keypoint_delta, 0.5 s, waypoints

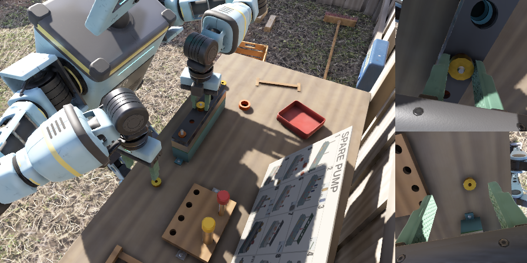R -144 621 395, -1 100 0, -88 -1 47, 66. L 4 660 656, 0 100 0, 96 0 -30, 29. Base. Camera 784, -1 77 64, 100 1 0

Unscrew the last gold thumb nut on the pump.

R500500500 L499499499469500531535501473
